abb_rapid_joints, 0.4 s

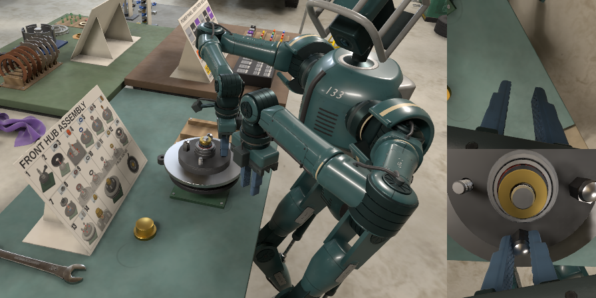R joints 97 37 -95 125 -86 86 102, 340 -102 154, 0 0 -100, -25 -97 0, 18. L joints 105 48 -88 120 -74 97 -91, 369 169 244, -1 0 -100, -28 96 0, 25. Torso joints 399. Base. Camera 679 826 845, -28 -77 -57, -95 30 6
T_ROB_R: MoveAbsJ [96.7,37.1,-95.1,125.3,-86.4,85.9,102.0], vmax, fine, tool0;
T_ROB_R: g_MoveTo 18.0;
T_ROB_L: MoveAbsJ [105.2,48.3,-87.8,119.9,-74.1,96.9,-90.8], vmax, fine, tool0;
T_ROB_L: g_MoveTo 25.1;
Set_torso [398.6];
Set_base [0.0,0.0,0.0];

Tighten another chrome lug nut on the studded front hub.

T_ROB_R: MoveAbsJ [96.8,37.1,-96.5,125.2,-86.7,84.7,155.5], vmax, fine, tool0;
T_ROB_R: g_MoveTo 0.0;
T_ROB_L: MoveAbsJ [104.5,48.4,-88.2,120.3,-74.9,96.3,-90.7], vmax, fine, tool0;
Set_torso [404.8];
Set_base [0.0,0.1,0.0];
